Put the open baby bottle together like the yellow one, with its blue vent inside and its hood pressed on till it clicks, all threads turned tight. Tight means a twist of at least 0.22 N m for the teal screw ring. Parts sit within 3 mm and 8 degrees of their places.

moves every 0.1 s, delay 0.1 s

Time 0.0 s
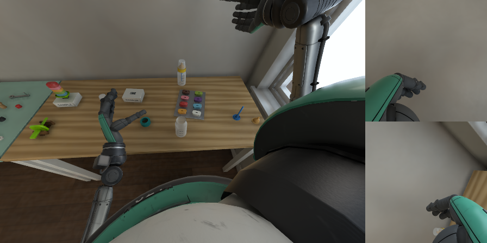C554 R535521370428510569567536565096t515488623i521606624m504606625r487607622l472604602e588579293 L455574321551490586583533455096t515512623i521394624m504394625r487393622l472396602e444599187 E474553

hold
R500503500e488510503 L500503500e502503500
R499511501e467528508 L500511500e506510500
R498520501e451542512 L499521500e507518499
R498525502e435548514 L499526501e506523499
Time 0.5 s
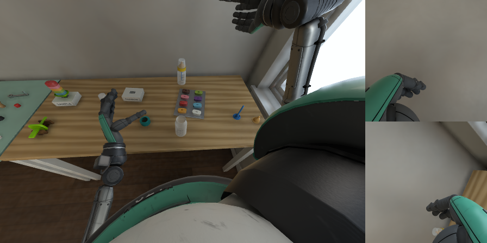C555 R535521369428510569567536565096t515488623i521606624m504606625r487607622l472604602e578585294 L455575321551490586583533455096t515512623i521394624m504394625r487393622l472396602e445599187 E474553

R498524503500500499500e400546517 L499525501e504524500
R496524503499499499500e414535515 L500521500e505522500
R494518502e455520512 L500513499e508518500
L500504499
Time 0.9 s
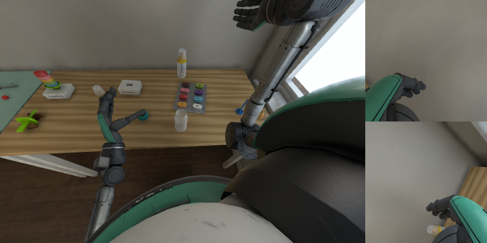C556 R536522368428512568567536565096t515488623i521606624m504606625r487607622l472604602e551590297 L457574318551490586583533455096t515512623i521394624m504394625r487393622l472396602e449598184 E474553

hold
hold
hold
R499501500
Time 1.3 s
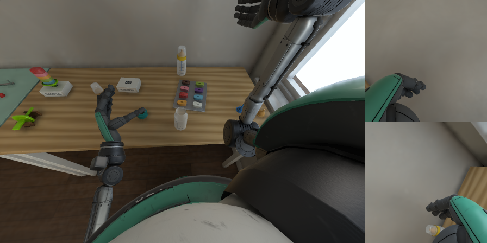C556 R536521368428512569567536565096t515488623i521606624m504606625r487607622l472604602e551590298 L457573318551490586583534455096t515512623i521394624m504394625r487393622l472396602e449598184 E474553

L500500500
B500501495
B500503484
B501506469
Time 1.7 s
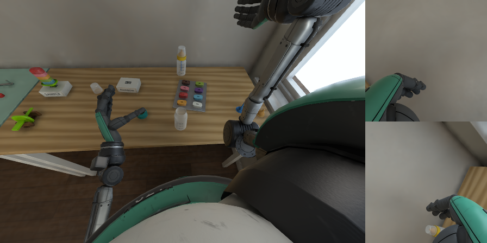C556 R536521368428512569567536564096t515488623i521606624m504606625r487607622l472604602e551590297 L457573318551490586583533455096t515512623i521394624m504394625r487393622l472396602e449598183 E474553

B502509456
B502512444
B502514434
B503515426
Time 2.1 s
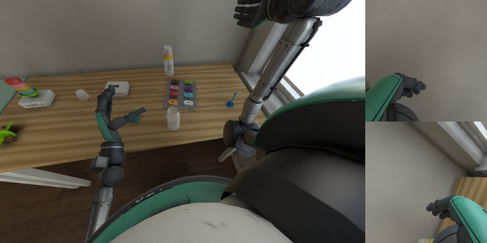C556 R536521368428512569567536564096t515488623i521606624m504606625r487607622l472604602e550590299 L457573318551490586583533455096t515512623i521394624m504394625r487393622l472396602e451598182 E474553

B503516421
B503516418
B503516418
B503516421
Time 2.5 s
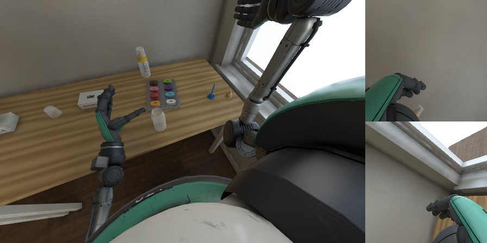C556 R536521368428512569567536565096t515488623i521606624m504606625r487607622l472604602e550590299 L457573318551490586583533455096t515512623i521394624m504394625r487393622l472396602e452598182 E474553

B503515427
B502513436
B502511446
B501508458
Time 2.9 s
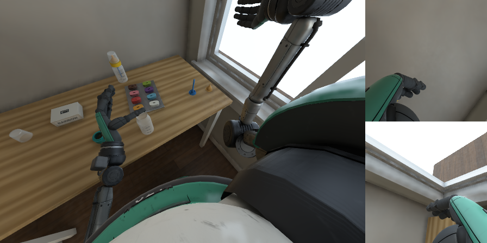C556 R536521368428512569567536565096t515488623i521606624m504606625r487607622l472604602e551590297 L457573318551490586583533455096t515512623i521394624m504394625r487393622l472396602e450598184 E474553

B501506471
B500503486
hold
hold
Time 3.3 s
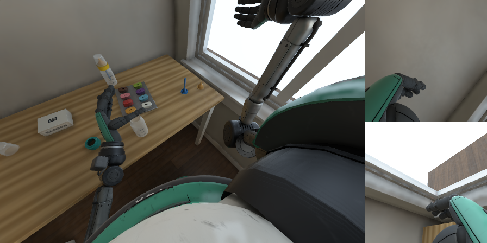C556 R536521368428512569567536565096t515488623i521606624m504606625r487607622l472604602e551590297 L457573318551490586583533455096t515512623i521394624m504394625r487393622l472396602e450598184 E474553

hold
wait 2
E501500
E514493
E542479
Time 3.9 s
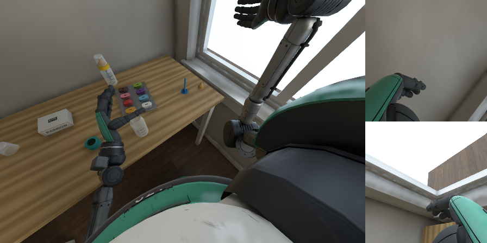C556 R536521368428512569568536564096t515488623i521606624m504606625r487607622l472604602e551590297 L457573318551490586583533455096t515512623i521394624m504394625r487393622l472396602e450598184 E474553

E575462
E599449
E603447
E585456
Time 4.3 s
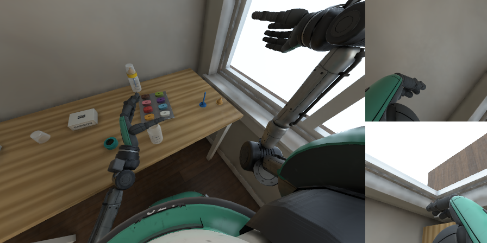C547 R579524345455512588585536539096t515488623i521606624m504606625r487607622l472604602e569593274 L488576324576490564563533430096t515512623i521394624m504394625r487393622l472396602e436601200 E493543

hold
hold
hold
hold
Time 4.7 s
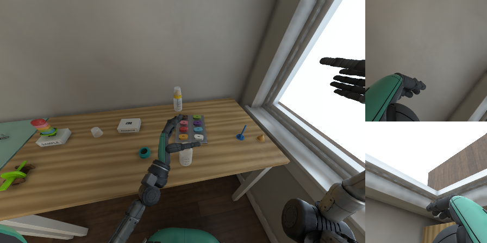C542 R598526328471512595590536523096t515488623i521606624m504606625r487607622l472604602e576595259 L504578323586490549550533420096t515512623i521394624m504394625r487393622l472396602e432602210 E504538

hold
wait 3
Ri498500500m500487500r500495501
Ri496500500m500461491r500472499l501485506
Ri495500500m501443468r501440477l505454502
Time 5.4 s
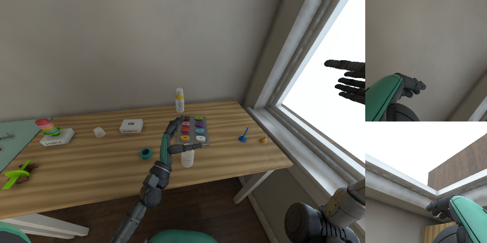C542 R598526327472512595591536522096t515488623i520606624m504599625r487604622l472604602e576595259 L505578323587490549549533420096t515512623i521394624m504394625r487393622l472396602e432603210 E504538

Rm502453454r502441452l507437478
Ri498500500m502477460r505466447l506452454
Rr503492467l504481457
Rm501499492r500500489l500499478
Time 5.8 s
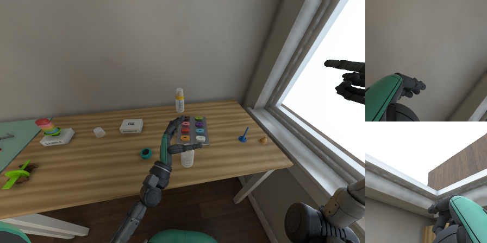C542 R598526327472512595591536522071t515488623i516604624m506544578r490540572l478537573e576595259 L505578323587490549549533420096t515512623i521394624m504394625r487393622l472396602e432603210 E504538

Rr500500498l501500496
Rm500500499r499500499l501500497
Li501500500r500505501
Rr500500499l500501498 Lm501500500r500528499l501515506
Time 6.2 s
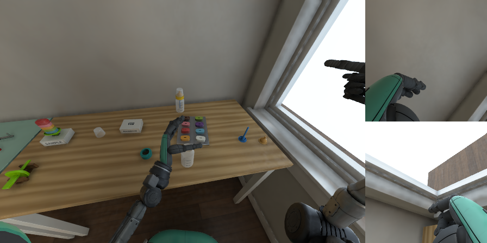C542 R598526327472512595591536522072t515488623i516606624m506544574r490540567l479538560e576595259 L505578323587490549549533420096t515512623i521394624m504394625r487394622l472396602e432603210 E504538

Li502500500m502500500r501560478l505546502
Lr502559452l507563478
Lr504535447l506548454
Lr502508466l504519457
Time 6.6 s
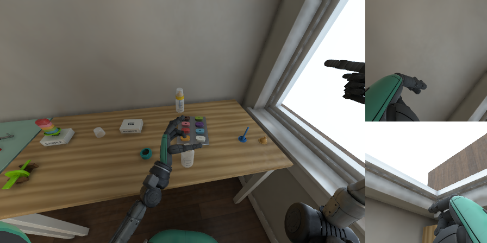C542 R598526327472512595591536522072t515488623i516606624m506544574r490540566l479539560e576595259 L505578323587490549549533420096t515512623i523394624m506394625r490460572l479463573e432603210 E504538

Ll500501478
Ll501500496
R498502504499499497500t500504501i500496501 L500499501500501503500t500496501i501507501m500504500r500500499l500500497
R492507514498498491500t500510501i500491501 L500496503501505510500t500490501i501513501m500510500
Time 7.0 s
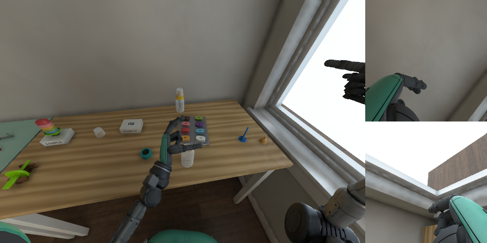C542 R598526328472513595591535523071t515489623i516604624m506544574r490540566l479539560e576595259 L505578323587491549548534419096t515511623i523396625m506395625r490460567l479462562e432603210 E504538

R487513524495496484500t500511501i500489501 L499493506502509518500t500489501i500514501m500512500l500499498
R482518532493494477500t500513500i500487500 L500491508502513525500t500487500i500511500m500512500
R479520536492492473500t500512500i500487500 L500490508502515529500t500495500i500504500m500505500e489505529
R478521535491491470500t500513500i500487500 L501490508502516531500t500494500i500503500m500505500e476503543
